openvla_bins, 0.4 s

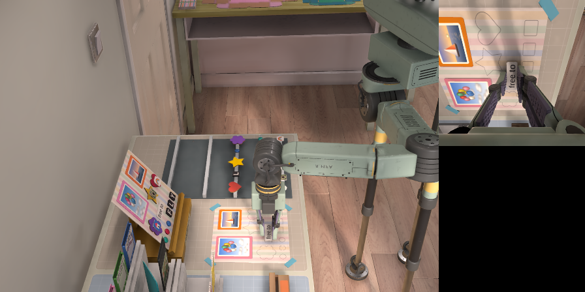R 130 221 1388, 6 80 60, 100 -1 -8, 18. Base. Camera 1031, -6 -80 -60

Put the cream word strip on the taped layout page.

128 130 129 128 128 128 27 128 128 128
